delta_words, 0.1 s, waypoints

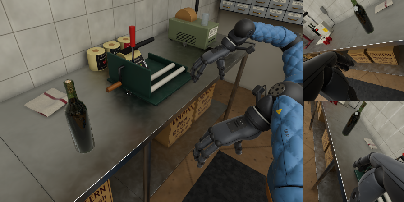R 244 448 743, 0 100 0, -100 0 -9, 96, tips 17 -13 122, 29 106 123, 6 107 125, -18 107 121. L 192 459 369, 0 100 0, 100 0 9, 96, tips 17 13 122, 29 -106 123, 6 -107 125, -18 -107 121. Camera 646, 1 61 79, 100 -2 0

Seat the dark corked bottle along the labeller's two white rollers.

R right 0 tipaway 0 L right 0 tipaway 0
